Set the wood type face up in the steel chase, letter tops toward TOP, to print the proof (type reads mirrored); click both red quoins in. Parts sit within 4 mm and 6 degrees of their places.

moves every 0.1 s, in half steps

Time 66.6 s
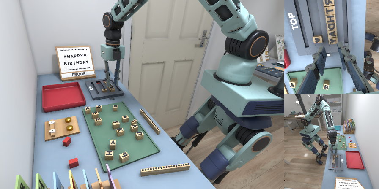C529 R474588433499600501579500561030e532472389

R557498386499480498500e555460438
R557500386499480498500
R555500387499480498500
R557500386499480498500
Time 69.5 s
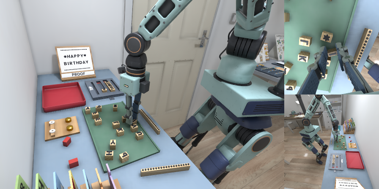C529 R501596377500600500556500583023e558461362

hold
hold
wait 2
R500494500
R500484500
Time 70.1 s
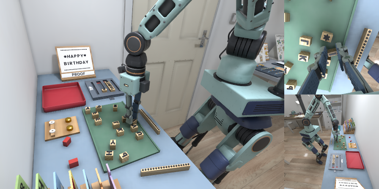C529 R501595377500600500556500583023e559461362

R499468503
R497456509
R486458528498504501500
R475468551498508501500
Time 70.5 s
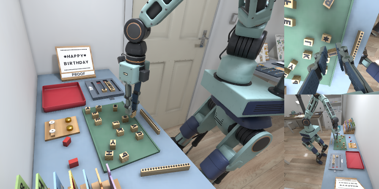C529 R499586382499600500558501582023e562456365

R462482576497512499500e469504527
R450494597498516501500e451514531
R445502609499516503500e442518540
R444502611499518503500e440522547
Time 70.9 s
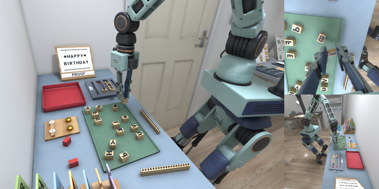C529 R489585404499600498567502575023e552459373

R446500611497518505500e442524549
R446500611497518505500
R444500611499518504500
R442500612499518503500
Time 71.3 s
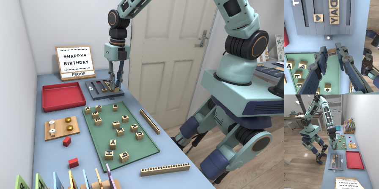C529 R477585428497600497576505564023e539465385

R444502611499516503500
R446502611499516504500
R445500613499518504500e455548568
R447502608497518505500e460552570
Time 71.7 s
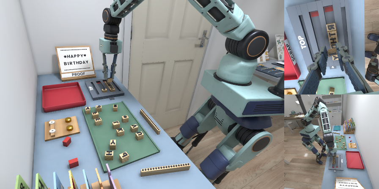C529 R465585453495600496584506554023e528475400

R453512593499516504500
R462518576499512504500
R475518546501506504500
R489512523501504504500
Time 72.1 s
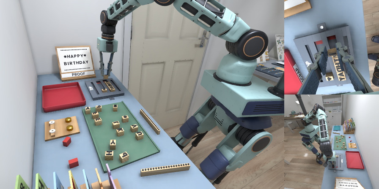C529 R458588467493600496588508548023e522485413

R496506506
hold
hold
hold
hold
